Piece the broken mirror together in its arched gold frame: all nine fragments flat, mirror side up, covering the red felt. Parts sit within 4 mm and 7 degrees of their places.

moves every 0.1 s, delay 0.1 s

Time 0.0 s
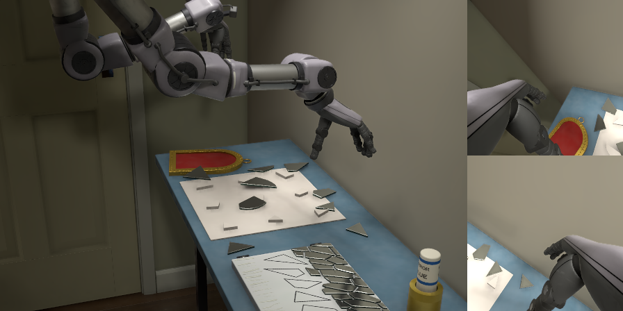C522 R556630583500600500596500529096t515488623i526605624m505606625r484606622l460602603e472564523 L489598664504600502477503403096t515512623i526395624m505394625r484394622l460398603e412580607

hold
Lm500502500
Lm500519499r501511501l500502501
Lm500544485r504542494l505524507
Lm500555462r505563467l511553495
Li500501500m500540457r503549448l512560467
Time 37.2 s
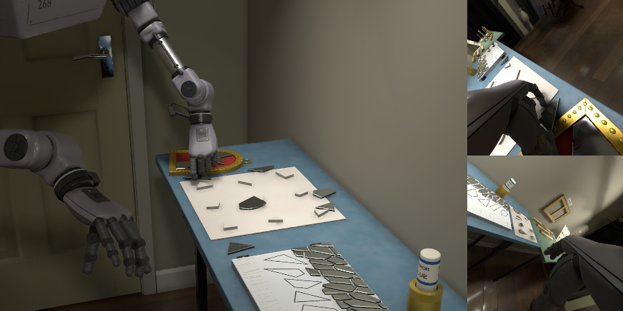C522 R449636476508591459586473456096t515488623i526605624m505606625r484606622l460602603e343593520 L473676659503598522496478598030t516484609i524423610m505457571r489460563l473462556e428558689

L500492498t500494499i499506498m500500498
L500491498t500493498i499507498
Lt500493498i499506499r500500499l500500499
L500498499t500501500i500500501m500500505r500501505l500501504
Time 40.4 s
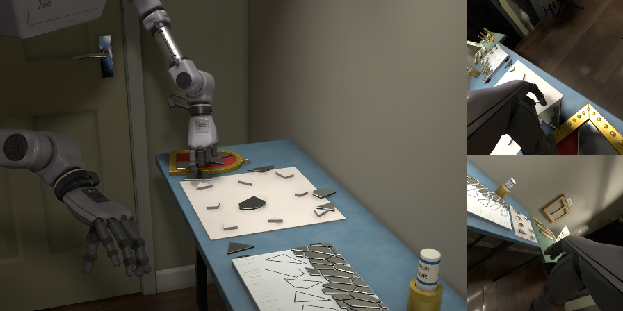C522 R449636476508591459586473456096t515488623i526605624m505606625r484606622l460602603e343593520 L473669658503598521495479598034t515487612i524420613m505457574r489460566l473462560e433550693

L500511495496492500500
L499514496499493499500
L499513498502496499500
L499510501
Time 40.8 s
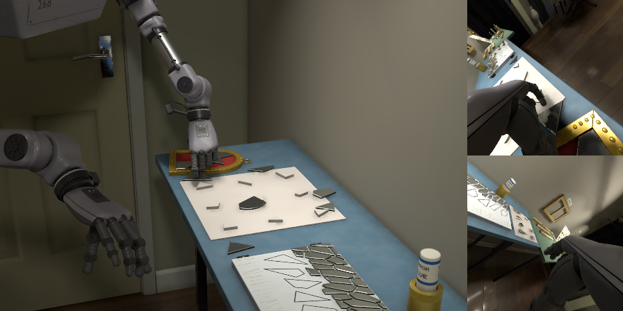C522 R449636476508591459586473456096t515488623i526605624m505606625r484606622l460602603e343593520 L473673657502598519486482597034t515487612i524420613m505457574r489460566l473462560e429554691

L501507501
hold
hold
hold
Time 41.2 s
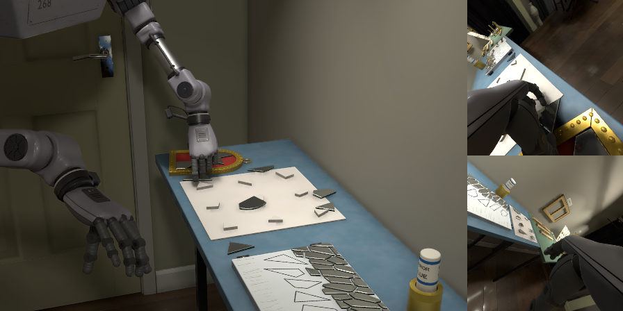C522 R449636476508591459586473456096t515488623i526605624m505606625r484606622l460602603e343593520 L473676657502598520486481597034t515487612i524420613m505457574r489460566l473462560e426559688

L500501501500498501500
L500501502500497501500
L500501501500498501500
L499501501
hold
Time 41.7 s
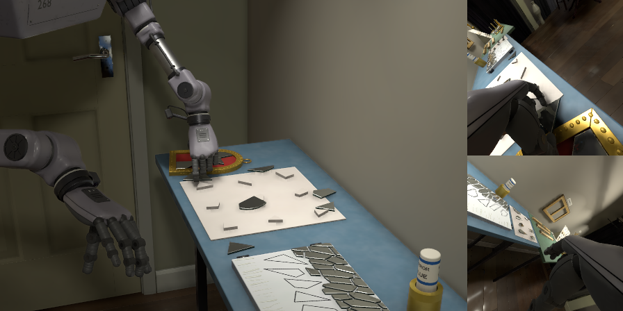C522 R449636476508591459586473456096t515488623i526605624m505606625r484606622l460602603e343593520 L473676657500598520483480597034t515487612i524420613m505457574r489460566l473462560e426559688

L500501500
hold
hold
L499501501t500498498i500501498
L499501501500501500500t500495497i500505497
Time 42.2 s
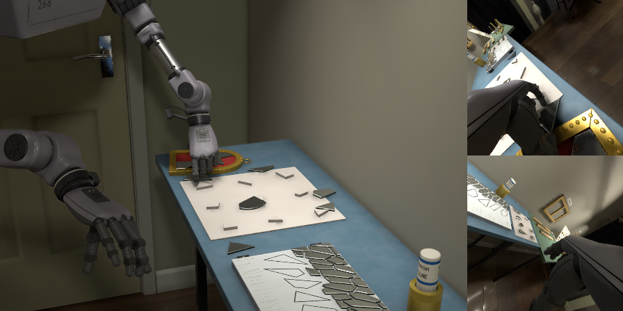C522 R449636476508591459586473456096t515488623i526605624m505606625r484606622l460602603e343593520 L473676657500598520483480597033t515487612i524421612m505457574r489460566l473462560e426559688

L500501501500500500500
L501500500500499500500t500498500i500503500
Lt501497501i500503500m500500498r500500498l500500499
Lt501496500i500504499m500500497r500500497l500500498
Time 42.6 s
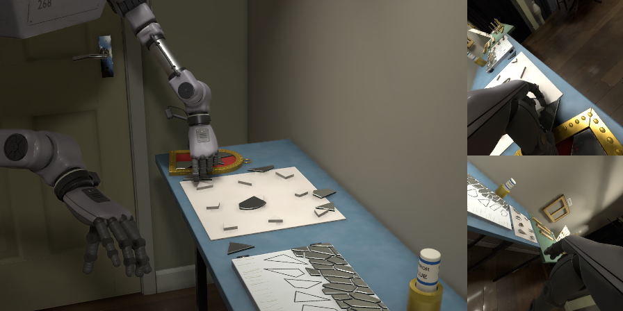C522 R449636476508591459586473456096t515488623i526605624m505606625r484606622l460602603e343593520 L473677657500598520483481597030t515485610i524423611m505457574r489460566l473462559e426559688

hold
Lm500500498l500500498
L499498500r500500499
L499496499
L500493499
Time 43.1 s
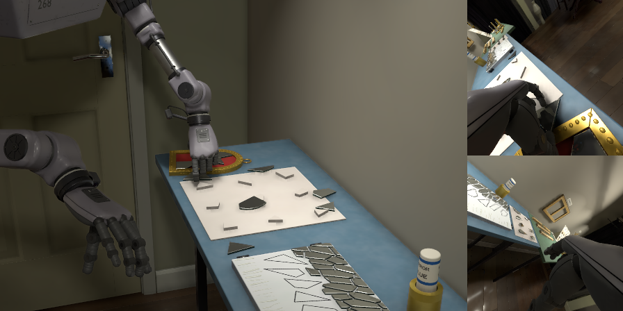C522 R449636476508591459586473456096t515488623i526605624m505606625r484606622l460602603e343593520 L472676657500598520483480597030t516484610i524423610m505457571r489460563l473462557e426558689

L501491498t500495499i500505499m500500499r500499499l500499499
L501493498t500494499m500500498
Lt500493498i499506498r500500499
Lt500492498i499507498r500500499l500500499
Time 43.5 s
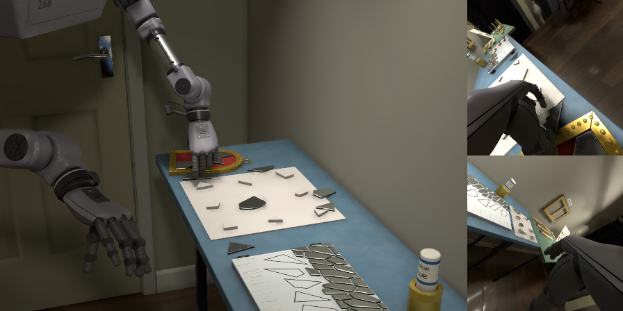C522 R449636476508591459586473456096t515488623i526605624m505606625r484606622l460602603e343593520 L472673657500598520483480597022t516480609i523428609m505457569r489459562l473461556e427555690

Lt500501500i500500501m500500505r500501504l500501504
Lt500500501i500502501
Lt500500501i500503501
Lt500497500
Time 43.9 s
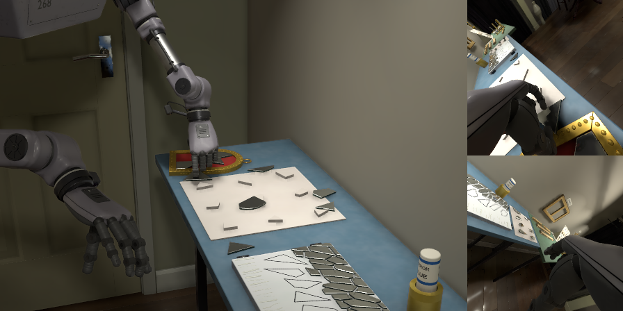C522 R449636476508591459586473456096t515488623i526605624m505606625r484606622l460602603e343593520 L472673657500598520483480597018t516477609i523431609m505457573r489460565l473462559e427555690

Lt500496499i500505500
Lt500496499i500505500
Lt500497500i500505500
Lt500498500i500505500
